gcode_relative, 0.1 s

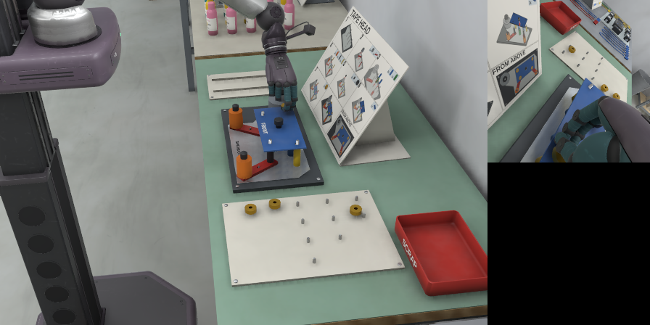R 562 151 93, 1 0 -100, 10 -100 0, 0, tips 29 54 116, 23 59 125, 6 60 124, -10 43 56, -22 41 51. Base. Camera 331 -1174 845, 7 82 -57, 99 -10 -3

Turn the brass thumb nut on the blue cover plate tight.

G91 G1 X0.0 Y0.0 Z0.0 A0.0 B0.0 C0.0 S38.0
M100 (thumb) -1.9 -10.0 0.2
M100 (index) 0.1 10.4 0.4
M100 (middle) -0.2 8.2 0.1
M100 (little) -0.1 -0.2 3.2
